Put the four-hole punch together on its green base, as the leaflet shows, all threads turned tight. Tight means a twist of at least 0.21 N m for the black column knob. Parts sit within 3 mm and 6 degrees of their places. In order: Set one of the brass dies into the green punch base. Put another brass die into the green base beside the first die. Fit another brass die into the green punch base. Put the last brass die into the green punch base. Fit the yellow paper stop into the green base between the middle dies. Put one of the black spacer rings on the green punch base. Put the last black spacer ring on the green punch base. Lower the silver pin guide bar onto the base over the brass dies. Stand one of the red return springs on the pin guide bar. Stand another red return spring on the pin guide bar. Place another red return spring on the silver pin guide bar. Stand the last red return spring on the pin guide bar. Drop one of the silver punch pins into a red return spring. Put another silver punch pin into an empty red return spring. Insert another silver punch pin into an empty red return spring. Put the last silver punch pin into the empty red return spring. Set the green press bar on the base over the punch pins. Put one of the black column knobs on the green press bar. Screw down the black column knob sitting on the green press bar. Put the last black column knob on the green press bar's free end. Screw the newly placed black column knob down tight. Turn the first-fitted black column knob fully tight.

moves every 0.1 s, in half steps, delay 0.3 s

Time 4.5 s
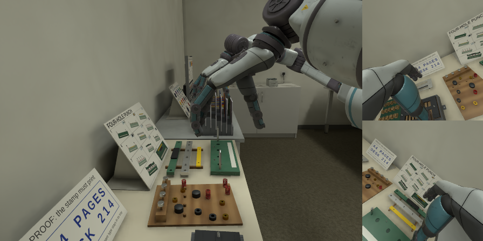C515 R536545513501600500400501492119t521486652i530630654m506630655e661512569 L527539376500600500600500509119t522514652i530370654m506370654e596520277

hold
Ri499500500m500498500
Ri497500500m500476498
Ri494500500m501446482
Ri493500499m502432454
Rm502449448
Rm502477461
Ri499503499
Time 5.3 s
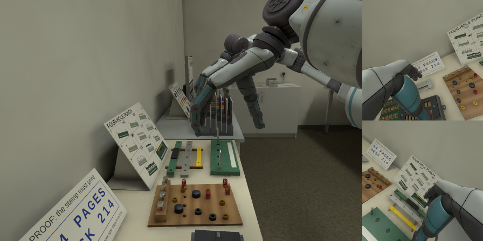C515 R536545513501600500400501492103t521486652i526629653m506591646e661512569 L527539376500600500600500509119t522514652i530370654m506370654e596520277

Rm501498492
Rm500500494
R500496500 L500496500e496508502
R500484500 L500484500e489520506
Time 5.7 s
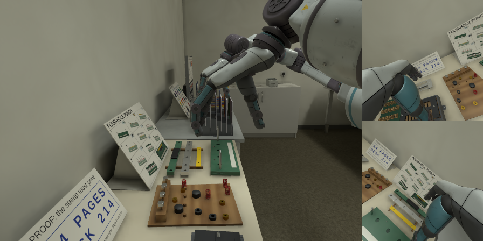C515 R536545513501600500400501492084t521486652i522627654m508555598e662512569 L527539376500600500600500509119t522514652i530370654m506370654e596520277

R503470500e504474498 L501472501e485520513
R503460500e504462498 L503460500e483512517
R500448500e506448497 L501446501499500501500e486498520
R500450500e504448496 L501450499e489492517
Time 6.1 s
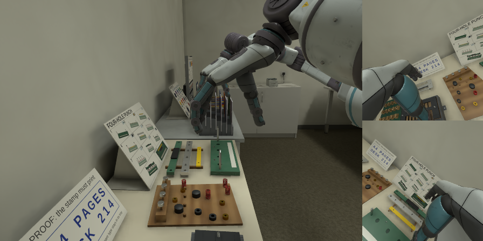C515 R536543513501600500400501492085t521486652i522629653m508555593e662510568 L527537376500600500600500509119t522514652i530370654m506370654e595522278

R500458500e506456497 L500460500e493488513
R500466500e504462498 L500466500e496486510
R500468500e506462500 L499466501e496484510
R500464500499500501500e506458500 L500464500e497482509
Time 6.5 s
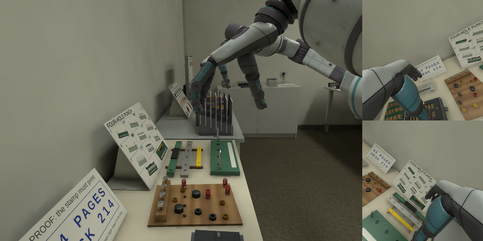C515 R536533513501600500400501492085t521486652i522629653m508555593e662500568 L527527376500600500600500509119t522514652i530370654m506370654e592522281

R500458500e506452497 L500458500e497478511
R500458500e503454497 L500458500e497478511
R500458500e503454497 L500458500e497480511
R500458500e503452497 L500460500e497478511
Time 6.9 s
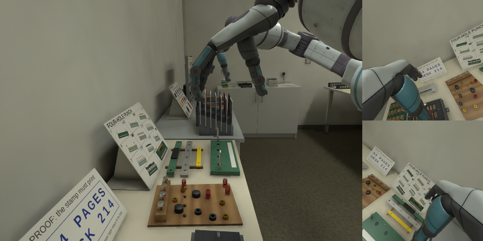C515 R536525513500600500400500492085t521486652i522629653m508555593e663492567 L527519376500600500600500509119t522514652i530370654m506370654e591519284

R500458500e503452497 L500460500e499476510
R500458500e503452497 L500460500e499478513
R500458500e503450497 L500456500e497478514
R500458500e503448497 L499458501e499480516
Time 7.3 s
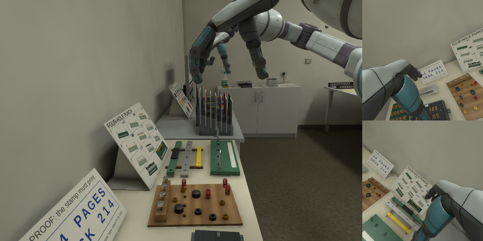C515 R536516513500600499400500492085t521486652i522629653m508555593e664481566 L527510376500600500600500509119t522514652i530370654m506370654e590514286

R500464500e503448497 L497464500e500484514
R497476500e501452499 L497476500e502492513
R497490500501500499500 Le499510513
R497502500 L497502500
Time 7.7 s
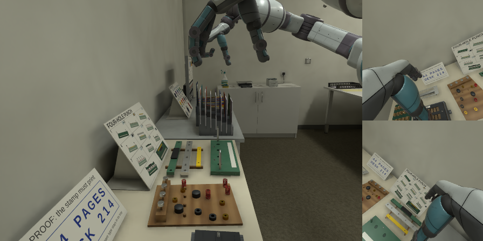C515 R536508513500600500400500492085t521486652i522629653m508555593e664471566 L527502376500600500600500509119t522514652i530370654m506370654e590509289

Le495516509
L500496500500500500500
L501496501
R503496500
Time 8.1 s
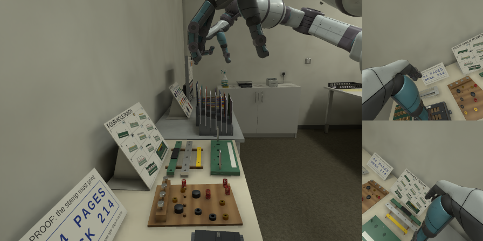C515 R536506513501600500400501492085t521486652i522629653m508555593e664463565 L527500376500600500600500509119t522514652i530370654m506370654e590510292

Rt500503501i500497501 L503492494e504486493
Rt500506502i500494502 L502482483500498500500e512466479
Rt500509501i500491501 L502468469500496500500e522444466
Rt500511501i500489501 L505452452500494500500e534428450
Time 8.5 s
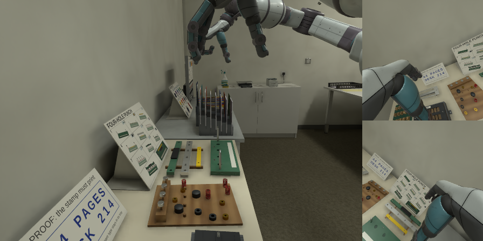C515 R536505513501600500400501492085t521486652i522629653m508555593e664464565 L527499376500600500600500509119t522514652i530370654m506370654e589511292

Rt500511500i500489500 L509440442500492500500e544410445
Rt500510500i500490500 L509434433500490500500e554400444
Rt500510500i500490500 L507430435501490501500e560398446
Rt500510499i500489496e501496499 L507438440503492500500e560412455
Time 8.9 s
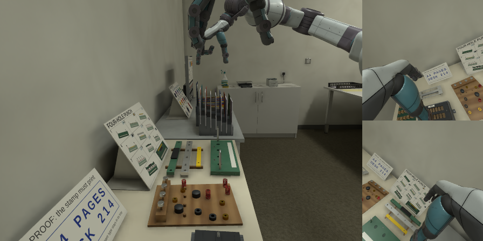C515 R535506513501600500400501492068t522497654i522618655m508555593e664463565 L527492369500600499599500512119t522514652i530370654m506370654e594500286

Rt500510496i500489491 L506448450503494500500e550428468
Rt500510490i501490486 L502464463500494500500e542444477
Rt502510485i503491484 L500474477e528462485
Rt502509483i502491489e497506503 Le514482494
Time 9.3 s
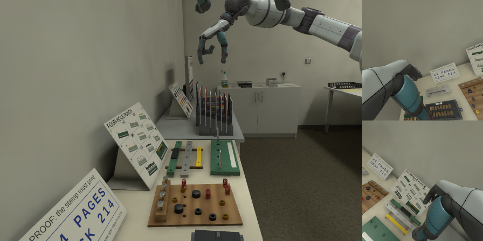C515 R536505513501600500400501492049t522510653i522603653m508555593e665463565 L529479356501600500598499519119t522514652i530370654m506370654e605480275

Rt502507489i502491495 L501498499
Rt500508494i501490499 L500500500
Rt500509499i501495500
Rt500508500i501496500
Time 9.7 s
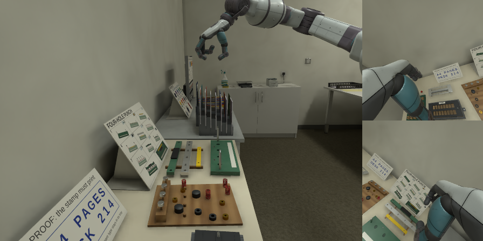C515 R536505513501600500400501492029t524523637i525591636m508555593e664463565 L529475352501600500598500521119t522514652i530370654m506370654e611472271

Rt500506500i500498500
Rt500498499i500498499
R500498500t501502498i501493498m500500497
Rt500499500i500499500m500499500
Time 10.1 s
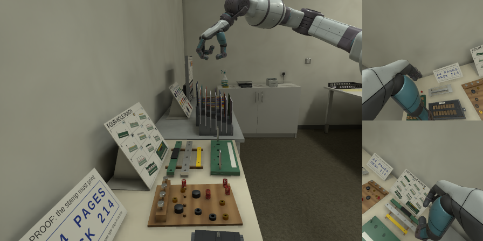C515 R536505513501600500400501492016t524532634i526583636m508555593e664464565 L529474351500600500598500521119t522514652i530370654m506370654e612472271

Rt500502500m500500501
Rt500501501m500500502 L500500500
Ri500502500
R501500501t500501500
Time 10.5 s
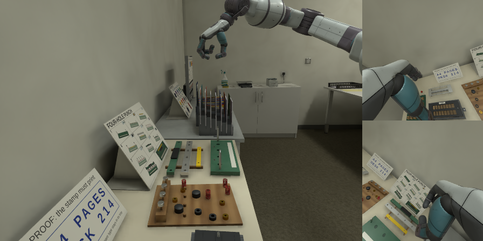C515 R536505513501600500400501492013t524533633i526579635m508554592e664464565 L529474352500600500598500521119t522514652i530370654m506370654e612472271

R503502503
R503504506500502500500
R503504508497502500500
R504506510497504500500e507506504
R506508514497504500500e510506504
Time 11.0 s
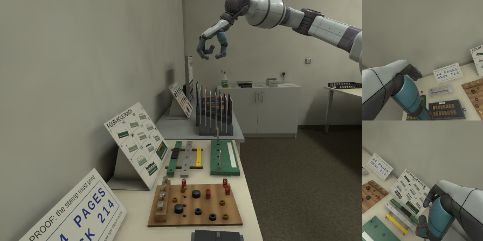C515 R536505514501600500400501492013t524534633i526582635m508555593e665464566 L529474351500600500598500521119t522514652i530370654m506370654e612472271

R506510517499504499500
R507514518499506499500
R507514518497506500500
R509516520496506499500e513522510
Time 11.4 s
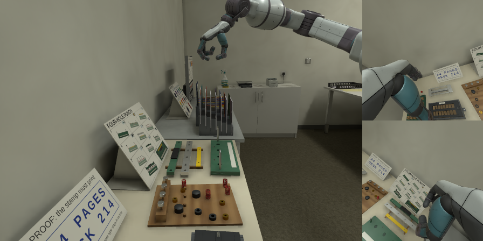C515 R537506516501600499400501495013t524534633i526582635m508555593e666466567 L529474352500600500598500521119t522514652i530370654m506370654e612472271

R509518522496506499500e514520508
R510518521496508499500e511522508
R510524518494508497500e512530511
R509526520494508497500e512532511
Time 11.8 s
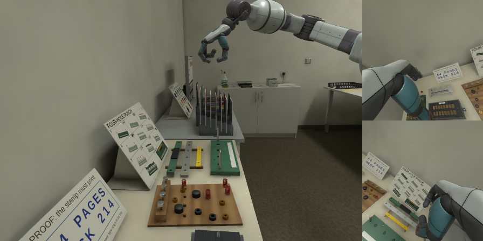C515 R539510520501600496400501499013t524534633i526582635m508555593e668471569 L529474351500600500598500521119t522514652i530370654m506370654e612472271

R509530520494508497500e510532510
R507530515494508497500
R507532510493506499500
R507534507493506499500
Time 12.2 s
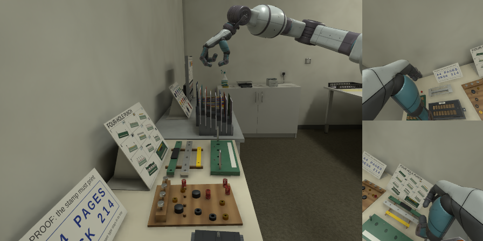C515 R541514524502600492400503504013t524534633i526582635m508555593e671477571 L529474351500600500598500521119t522514652i530370654m506370654e612472271

R506536503493506496500
R503536497493506496500e497538506
R500540492493506496500e492548506
R498538487494504497500e487552505
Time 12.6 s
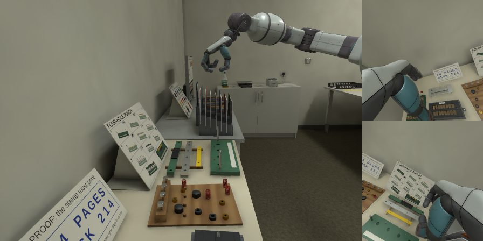C515 R542521526503599486401504509013t524534633i526582635m508555593e672487573 L529474351500600500598500521119t522514652i530370654m506370654e612472271

R497540483494504497500e486550503
R494538477493504496500e480550500
R492536470493502496500e476548499
R491536463494500497500e472550498
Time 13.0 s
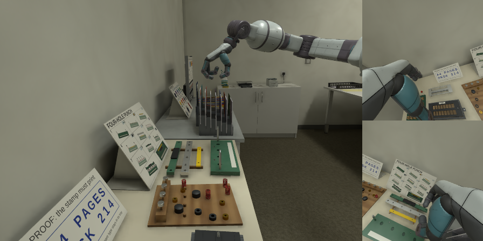C515 R543528525504598481401507513013t524534633i526582635m508555593e671496574 L529474351500600500598500521119t522514652i530370654m506370654e612472271

R488532458494500497500e467548496
R486530454494500497500e465544494
R483528445494498497500e459542491
R482526441497496497500e453536488
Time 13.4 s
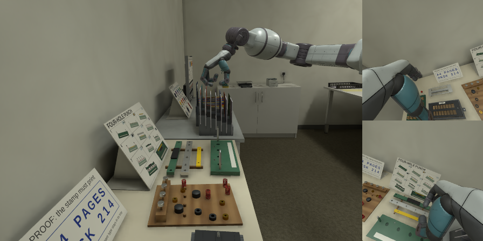C515 R541536519506597477402510514013t524534633i526582635m508555593e667506574 L529474352500600500598500521119t522514652i530370654m506370654e612472271

R482520441499496499500e454528487
R483516437499496499500e453526485
R484514432499496499500e452524484
R484510432500496500500e449518481
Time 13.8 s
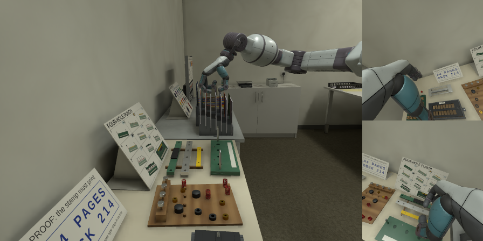C515 R538543507509596473402512513013t524534633i526582635m508555593e658515572 L529474352500600499598500521119t522514652i530370654m506370654e612472271

R483506431501496501500e447512480
R483502431503494500500e447508480
R486500431503494500500e444502477
R487498432504494501500e447498477
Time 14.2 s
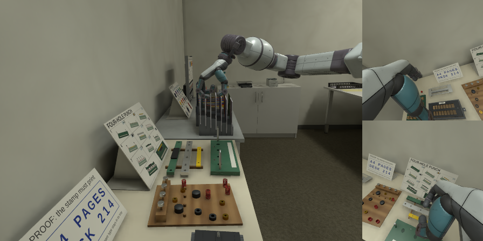C515 R534546493510596472401513510013t524534633i526582635m508555593e648520569 L529474352500600499598500521119t522514652i530370654m506370654e612472271

R490496432506494503500e450494477
R490492432506494503500e449490476
R490490435506494503500e451486476
R492490439507494504500e454484475
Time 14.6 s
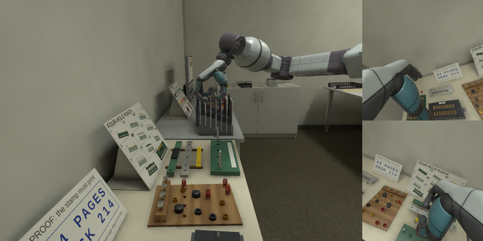C515 R531546481511596475401513507013t524534633i526582635m508555593e636520564 L529474352500600499598500521119t522514652i530370654m506370654e611472271

R493488444507496504500e456480474
R496492446507496504500e459482477
R496488449507496504500e461476477
R498486453509496505500e464474477
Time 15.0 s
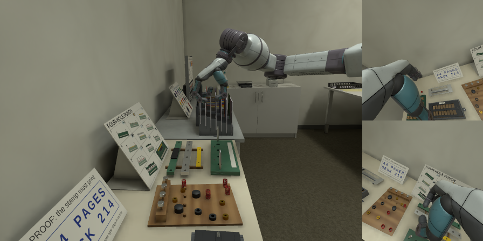C515 R529544467510597480401511503013t524534633i526582635m508555593e625517559 L529474352500600499598500521119t522514652i530370654m506370654e612471271

R498484456509496505500e466472475
R499490460507496504500e470476479
R498488465507496504500e471472478
R498488468507498504500e476476482
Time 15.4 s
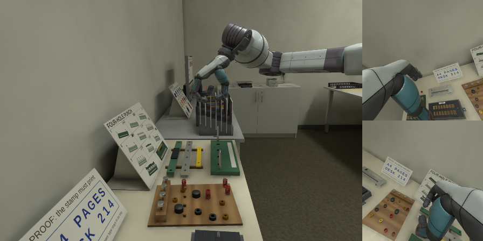C515 R528542455507599486400507500013t524534633i526582635m508555593e617513554 L529474352500600500598500521119t522514652i530370654m506370654e612471271

R498486470507498504500e476474479
R499490475507498504500e481476485
R501490479507498504500e483476483
R501490482504498504500e488480489
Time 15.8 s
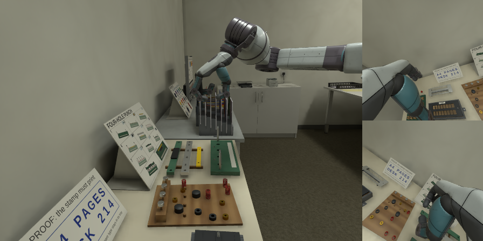C515 R527539448505600492400505498013t524534633i526582635m508555593e611507549 L529474352500600500598500521119t522514652i530370654m506370654e612472271

R498492484504498504500e488486489
R498494487e491486492
R500496489504500501500
R500494492
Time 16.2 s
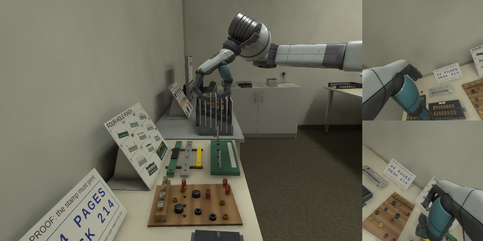C515 R527537443502600497400502497013t524534633i526582635m508555593e607502546 L529474351500600500598500521119t522514652i530370654m506370654e612472271

R500498494501500501500
hold
hold
hold
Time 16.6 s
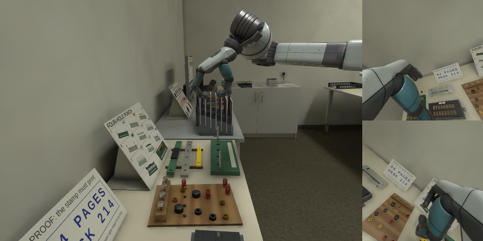C515 R527536441501600500400501496013t524534633i526582635m508555593e605500544 L529474352500600500598500521119t522514652i530370654m506370654e612472271

hold
hold
R500502500
hold
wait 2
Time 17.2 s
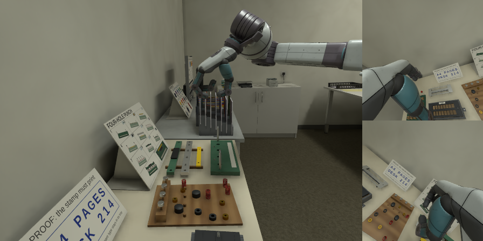C515 R527536441500600500400500496013t524534633i526582635m508555593e605500544 L529474352500600500598500521119t522514652i530370654m506370654e612472271

hold
R500506500
R500542500e503512503
R500584500e504528504
R499610501e504540504
R499614501e504544504
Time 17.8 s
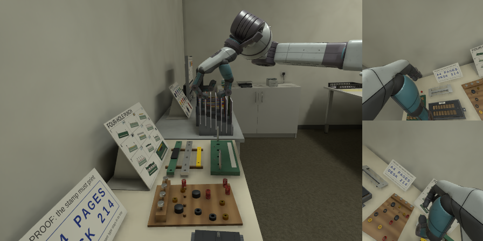C515 R527536441500600500400500496013t524534633i526582635m508555593e605500544 L529474352500600500598500521119t522514652i530370654m506370654e612472271

R499612501501500501500e503544503
R500604500e503542503
R501582499e503534503
R500558500e501526499
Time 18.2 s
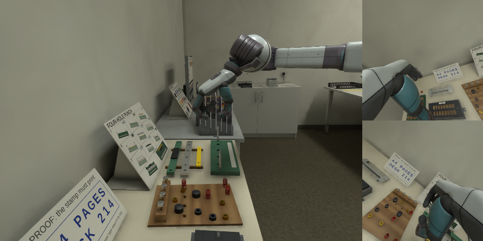C515 R527557441501600500400501496013t524535633i526582635m508555593e606508545 L529474352500600500598500521119t522514652i530370654m506370654e612472271

R500530500e503512503
hold
hold
hold
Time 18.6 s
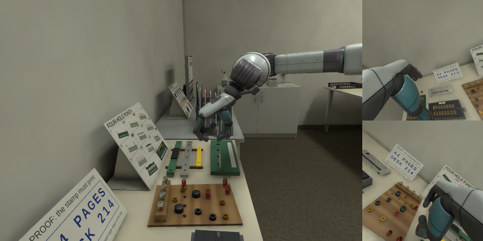C515 R527575441500600501400500496013t524535633i526582635m508555593e606515545 L529474352500600500598500521119t522514652i530370654m506370654e612472271

hold
hold
R500492492500498500500
R504490479500496500500
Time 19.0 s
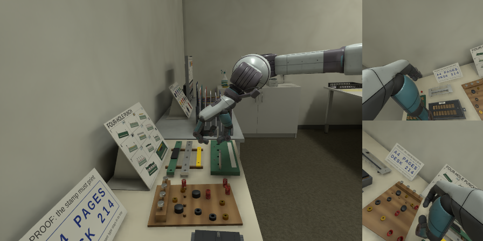C515 R527576441500600501400500496013t524535633i526582635m508555593e606515545 L529474352500600500598500521119t522514652i530370654m506370654e612472271

R508522457500492500500
R511564439500488500500
R511588430500484500500e467540462
R510592432500486500500e468540461
R510594438499486501500e472544460
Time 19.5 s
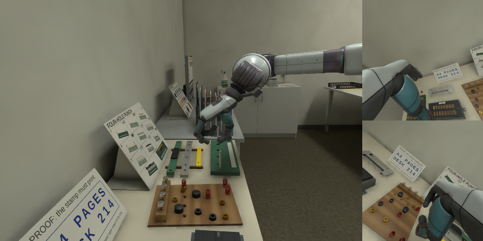C515 R527575438500600500400500494013t524535633i526582635m508555593e604516543 L529474352500600499598500521119t522514652i530370654m506370654e612472271

R512592445499488501500e478548462
R508576463499492501500e485542472
R504556479e494530483
R501530493
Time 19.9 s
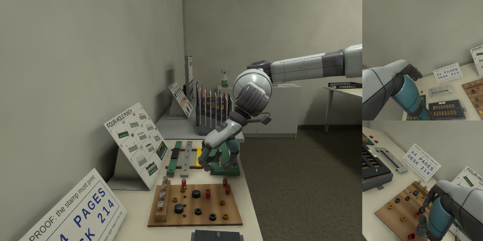C515 R529595422500600501402500482013t524535633i526582635m508555593e597525534 L529474351500600500598500521119t522514652i530370654m506370654e612472271

hold
R501502501
hold
R500502500
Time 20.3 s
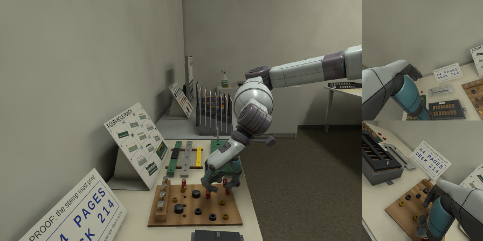C515 R530608417499600501402500479013t524535633i526582635m508555593e595531530 L529474352500600500598500521119t522514652i530370654m506370654e612472271

R499516501
R499532501
R499542501500500497500
R500542500
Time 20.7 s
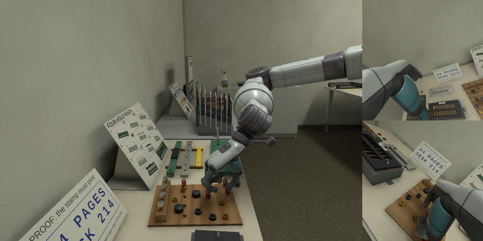C515 R531608417499600500402499479013t524535633i526582635m508555593e595532530 L529474352500600500598500521119t522514652i530370654m506370654e612472271

R500536500
R500524500
R500512500
R500504500
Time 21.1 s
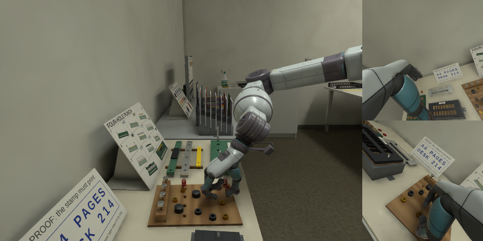C515 R530616417501600500402501479013t524535633i526582635m508555593e595536529 L529474352500600500598500521119t522514652i530370654m506370654e612472271

hold
Rt500502500i500499500
Rt500505500i500495500
hold
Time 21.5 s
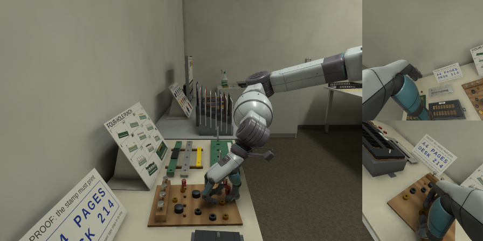C515 R531619417500600500402501479013t524535633i526582635m508555593e595537529 L529474352500600500598500521119t522514652i530370654m506370654e612472271

Ri501495500
Ri501495500
Ri501495500
Rt500502500i500495500
Rt500503500i500495500
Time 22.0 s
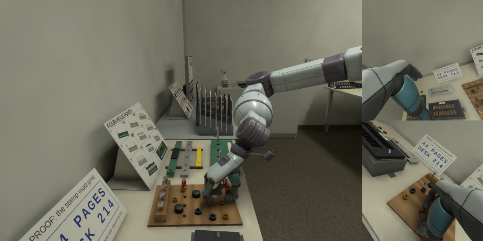C515 R531619417500600500402501479006t524539633i526577635m508555593e595537529 L529474352500600500598500521119t522514652i530370654m506370654e612472271

Rt500499500i499500500
Rt500503498i500498498m500500498
Rm500500496
Rt500504499i501496499
